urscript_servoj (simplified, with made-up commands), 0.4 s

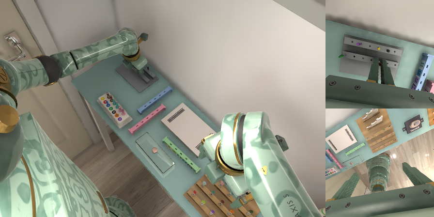R joints 113 31 -103 111 -104 98 -133, 398 -107 368, 0 0 -100, 0 -100 0, 110. L joints 21 38 -11 71 63 -88 37, 471 472 45, 20 4 -98, 24 -97 1, 8. Torso joints 439. Base. Camera 211 -181 932, 25 43 -87, 88 -48 1
right: servoj([1.9781, 0.5448, -1.8036, 1.9439, -1.8235, 1.7101, -2.3201])
right: rq_move(0)
left: servoj([0.3708, 0.6604, -0.1988, 1.2328, 1.1060, -1.5417, 0.6454])
left: rq_move(237)
set_torso([0.439])
set_base([0.000, 0.000, 0.0000])

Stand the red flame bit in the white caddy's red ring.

left: servoj([0.3695, 0.6606, -0.1988, 1.2334, 1.1062, -1.5413, 0.6456])
left: rq_move(244)
set_base([0.000, 0.000, 0.0001])
